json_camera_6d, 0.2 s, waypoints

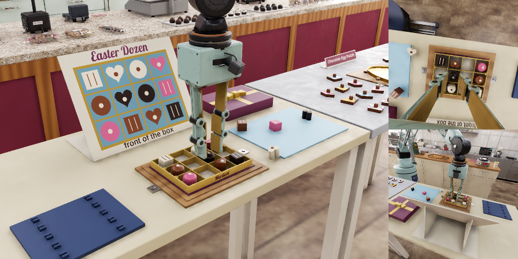R 34 35 971, 0 91 42, -79 26 -56, 36. Base. Camera 503, 0 -91 -42
{"arm": {"position": [0.034, 0.035, 0.971], "rotation": [0.618, 0.330, -0.714, -0.786, 0.265, -0.558], "gripper": 0.036}, "base": [0.000, 0.000, 0.000]}

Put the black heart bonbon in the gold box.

{"arm": {"position": [0.041, 0.018, 0.970], "rotation": [0.618, 0.330, -0.714, -0.786, 0.266, -0.558], "gripper": 0.039}, "base": [0.000, 0.000, 0.000]}
